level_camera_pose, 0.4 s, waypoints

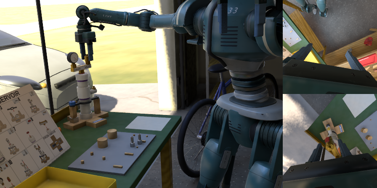R -270 271 1686, 0 100 0, 64 0 -77, 52. L 233 97 890, 0 100 0, 48 0 -88, 110. Base. Camera 579, -2 26 96, 100 6 0
R433568671500600500564500423052 L558524473500600500548500412110 B500500500

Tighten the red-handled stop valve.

R433568671500600500600500498052
